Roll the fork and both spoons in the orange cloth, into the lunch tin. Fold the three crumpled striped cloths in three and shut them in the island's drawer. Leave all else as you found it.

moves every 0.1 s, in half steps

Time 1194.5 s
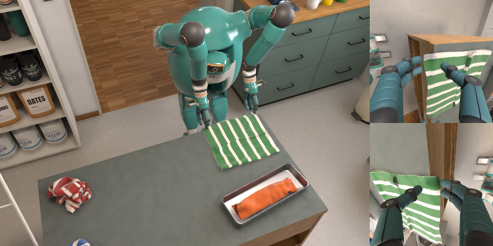C550 R518805507514591460470542585036t500473646i512526647m488526646e501681511 L577805532514591460530458415037t500528646i512474647m488474647e592682544

R502512491493500497500t500492500i500508500m500508500e494528479 L502510489494500499500t500508500i500492500m500492500e518524488
R504516491491500498500e490534471 L504512489491500498500e526532485
R503516493491500498500e493536475 L502512491491498498500e522532486
R501518496493500497500e495536476 L501514496494500499500e518532486
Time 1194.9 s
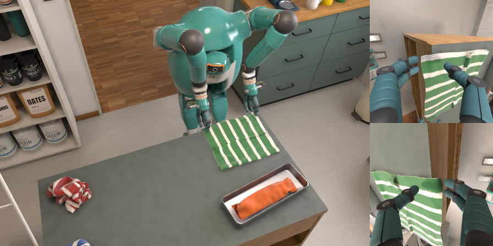C550 R518808506516588455470547583051t500466646i512533647m488533646e500687507 L578807530516588456530453417051t500535646i512467647m488467647e596687542

R500520498493500497500e495540474 L501516496496500499500e518532488
R502518498493500497500e493538477 L501514496498500498500e518528490
R501512496e490528482 L503508493498500498500e518522497
R502508491498500498500e485518485 L504506491498500498500e520516498
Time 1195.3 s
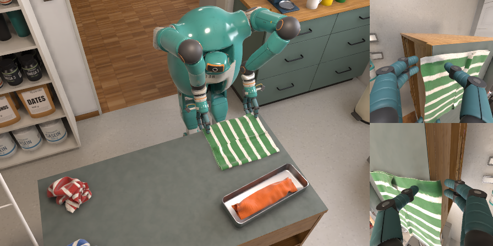C550 R519811505517586452471551581051t500465645i512534647m488534646e499694502 L578810529517587453529451418052t500535646i512466647m488466647e600693540

R505504485e479510488 L506504487e523510502
R507502482e478504490 L505500483e524506506
R505500485e480502492 L505500485e524504506
R502496489502500502500e478498494 L504498489e522502508
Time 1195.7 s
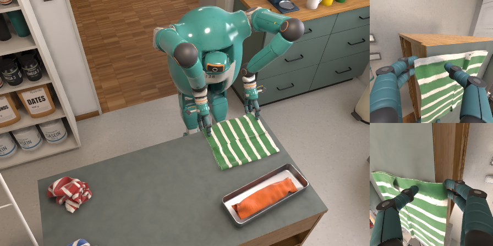C550 R520812502518586451471552581051t500465645i512534647m488534646e494696500 L579810526517587453529450419052t500535646i512466647m488466647e605695540

R501490494e477490496 L503494493502500502500e520498508
R502484498504500501500e476484501 L501490496e521492512
R500482500e474480501 L499488496502500502500e521492512
R501478496504500501500e474476505 L501484496502500502500e519486515
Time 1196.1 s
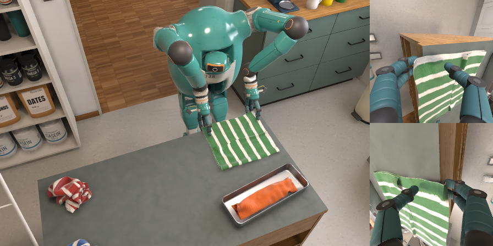C550 R520809501517587453471550582051t500465645i512534647m488534646e489692500 L580808524516587454530451418052t500535646i512466647m488466647e609694543

R502482498507500503500e476478505 L502486498506500501500e519486515
R502484498507500503500e476480505 L502484498507500503500e520484517
R501484496507500503500e477480507 L501484496505500503500e518484517
R502490498e484488503 L500492498504500501500e510492510
